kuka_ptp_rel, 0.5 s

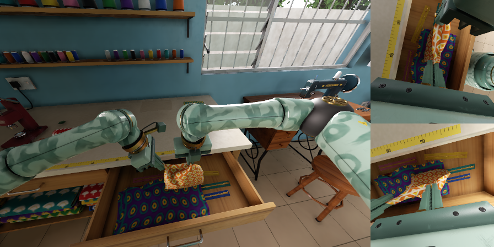R joints 110 29 -94 112 115 -103 116, 503 -84 215, 18 0 -98, 0 -100 0, 2. L joints 91 30 -75 106 114 -91 11, 500 22 215, 1 -43 -90, -100 -1 0, 2. Torso joints 197. Base. Head -10 35. Camera 219 -15 587, 81 -14 -57, -17 -98 0

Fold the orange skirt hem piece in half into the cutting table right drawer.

R: PTP_REL {A1 -0.59, A2 1.03, A3 -0.94, A4 4.57, A5 -1.99, A6 1.18, A7 3.24}
R: GRIP(2.5)
L: PTP_REL {A1 -1.27, A2 1.28, A3 -0.87, A4 4.66, A5 -2.50, A6 1.27, A7 2.80}
L: GRIP(0.0)
